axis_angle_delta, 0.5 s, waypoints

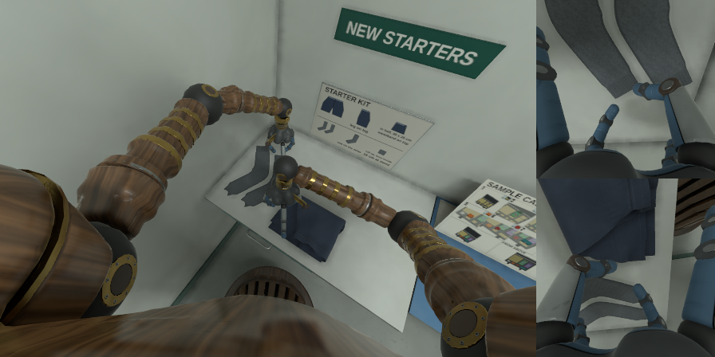R 473 18 930, 0 -1 -100, -20 98 -1, 49, tips 0 -35 178, 145 0 158, 0 34 178, -146 0 158. L 820 73 886, 0 0 -100, -30 96 0, 44, tips 0 31 179, 146 0 158, 0 -32 179, -146 0 158. Base. Head 10 58. Camera 107 12 1736, 52 9 -85, 18 -98 0

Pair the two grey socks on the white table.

right position: 1.9 4.1 -0.7; rotation: 0.01 0.00 -1.00 12.3; gripper: 3.5; thumb: 0.0 0.8 -0.3; index: 0.0 0.0 0.0; middle: 0.0 -1.0 -0.3; ring: 0.1 0.0 0.0
left position: 0.1 1.7 -0.7; rotation: -0.01 0.00 -1.00 5.2; gripper: 4.4; thumb: 0.0 0.0 0.0; index: 0.1 0.0 0.0; middle: 0.0 0.0 0.0; ring: -0.1 0.0 0.0
base: 0.0 0.0 0.0
head: -0.2 0.0
